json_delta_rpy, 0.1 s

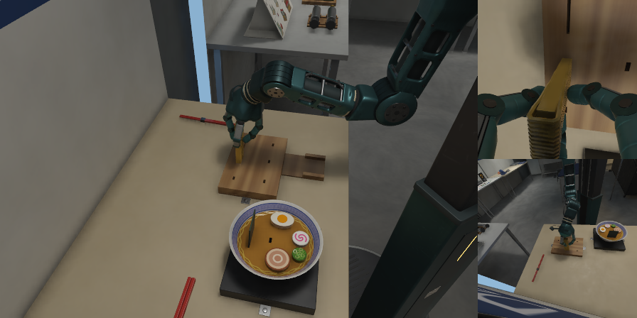R 315 332 114, 11 13 -98, -92 -36 -15, 20, tips 0 -17 152, 17 10 152, -14 8 153. Base. Camera -349 635 729, 66 -30 -69, -43 -90 -2

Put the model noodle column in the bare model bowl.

{"arm": {"grip": 0.09, "middle": {"middle_x": -2.2, "middle_y": 1.5, "middle_z": 0.8}}}
